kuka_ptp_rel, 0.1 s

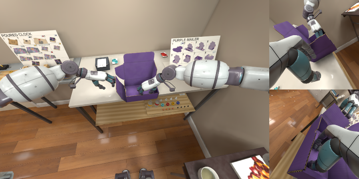R joints 85 54 -100 107 96 -35 -55, 586 -125 874, 20 4 -98, -6 100 3, 45, tips 19 26 153, 27 90 154, 6 91 155. L joints 69 59 -74 104 115 -42 -63, 610 153 948, 10 -28 -95, -12 95 -29, 50, tips 22 -23 153, 30 -93 154, 6 -94 155. Torso joints 541. Base. Head -4 53. Camera 137 -4 1511, 60 -4 -80, -7 -100 0

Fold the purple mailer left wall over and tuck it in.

R: PTP_REL {A1 0.02, A2 0.03, A3 -0.02, A4 0.09, A5 -0.09, A6 0.02, A7 0.10}
R: GRIP(45.8)
L: PTP_REL {A1 0.02, A2 -0.16, A3 0.12, A4 -0.27, A5 0.22, A6 -0.33, A7 -0.49}
L: GRIP(50.8)
